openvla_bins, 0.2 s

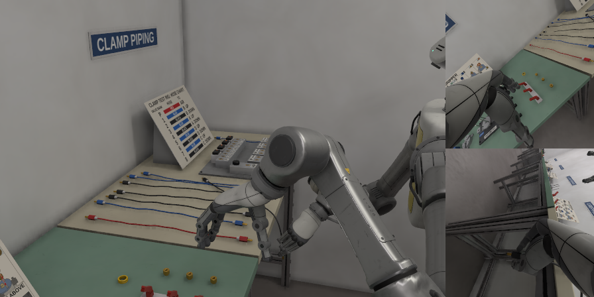R 190 316 1286, -55 65 53, -51 25 -82, 9, tips 16 32 134, 17 68 135, 7 47 81, -11 43 71. L 28 180 776, 1 95 32, 89 13 -43, 104, tips 9 10 133, 25 -112 135, 7 -113 135, -11 -113 131. Base. Camera 1469, -1 -95 -32

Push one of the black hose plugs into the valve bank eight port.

128 128 128 128 128 128 8 128 130 128 128 127 128 128 128 128 128 128 128 128 128 128 128 128 128 255 128 128 128 128 128 128 128 128 128 128 128 128 128 128 128
